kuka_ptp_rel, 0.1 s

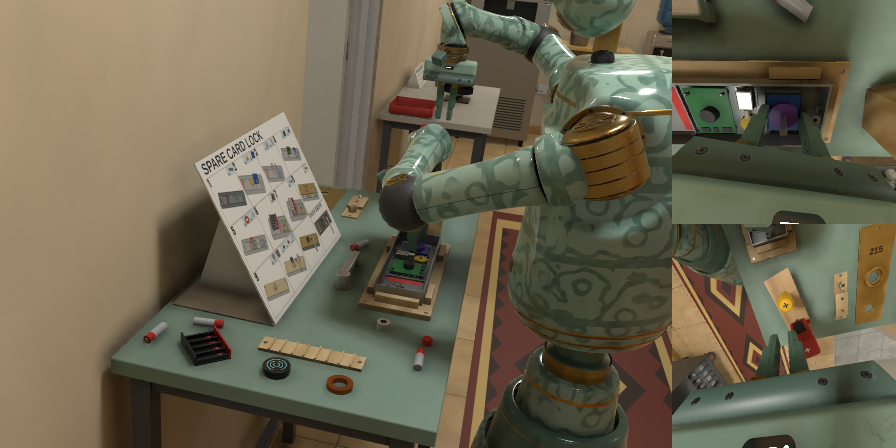R joints 136 75 -107 129 153 -123 7, 346 -323 270, 0 0 -100, 100 0 0, 13. L joints 71 -6 -85 90 104 -120 123, 347 -112 40, -1 0 -100, -21 -98 0, 42. Torso joints 323. Base. Camera 208 1251 613, 21 -90 -37, -96 -26 8

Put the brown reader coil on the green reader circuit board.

L: PTP_REL {A1 0.93, A2 -0.04, A3 0.14, A4 0.31, A5 1.14, A6 -0.32, A7 0.56}
